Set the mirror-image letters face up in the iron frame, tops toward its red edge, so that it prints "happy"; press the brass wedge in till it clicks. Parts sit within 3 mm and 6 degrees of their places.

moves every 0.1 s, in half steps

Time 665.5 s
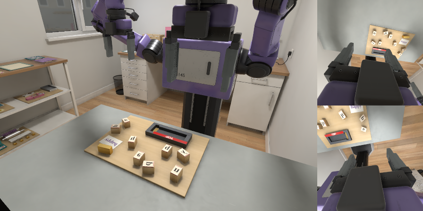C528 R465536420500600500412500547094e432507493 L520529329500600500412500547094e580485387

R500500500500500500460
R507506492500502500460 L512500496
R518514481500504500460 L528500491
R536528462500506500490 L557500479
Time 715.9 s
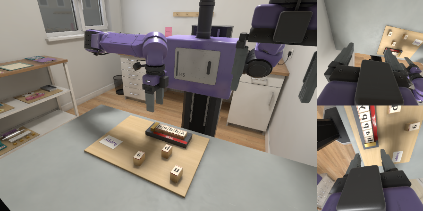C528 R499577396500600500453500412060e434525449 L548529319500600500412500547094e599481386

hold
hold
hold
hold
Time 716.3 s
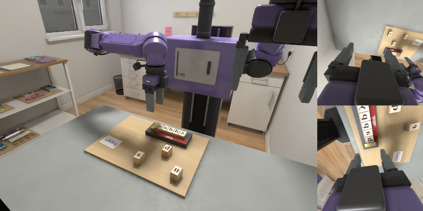C528 R499577396500600500453500412060e434525449 L548529319500600500412500547094e599481386

hold
hold
hold
hold
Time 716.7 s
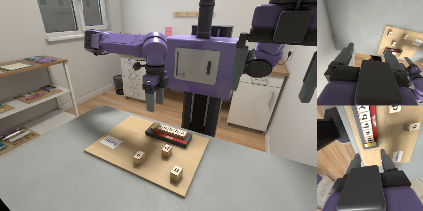C528 R499577396500600500453500412060e434525449 L548529319500600500412500547094e599481386

done
